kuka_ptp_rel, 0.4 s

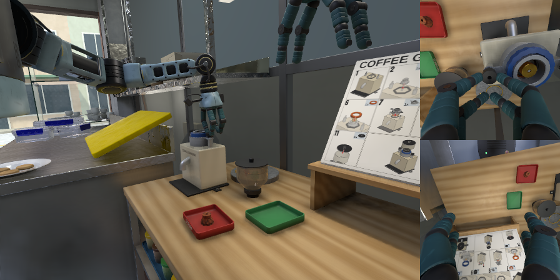R joints 98 12 -74 57 -93 109 136, 564 -78 389, 0 0 -100, 0 100 0, 112, tips 19 -66 131, 19 66 131, -19 66 131, -19 -66 131. L joints 66 54 -61 78 -108 91 110, 558 369 205, 8 0 -100, -2 100 0, 19, tips 19 17 130, 19 -18 130, -19 -9 128, -19 8 128. Torso joints 739. Base. Camera 256 -387 324, 35 92 -18, 93 -36 -6

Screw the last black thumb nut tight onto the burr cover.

R: PTP_REL {A1 0.01, A2 0.06, A3 0.03, A4 0.20, A5 0.03, A6 0.03, A7 0.14}
L: PTP_REL {A1 0.74, A2 0.50, A3 -1.38, A4 0.28, A5 4.60, A6 0.32, A7 -48.58}
L: GRIP(3.4)
L: SET_thumb({thumb_x 0.0, thumb_y -3.7, thumb_z -1.4})
L: SET_index({index_x 0.0, index_y 5.0, index_z -2.1})
L: SET_middle({middle_x 0.0, middle_y 3.3, middle_z -1.7})
L: SET_ring({ring_x 0.0, ring_y -3.2, ring_z -1.6})
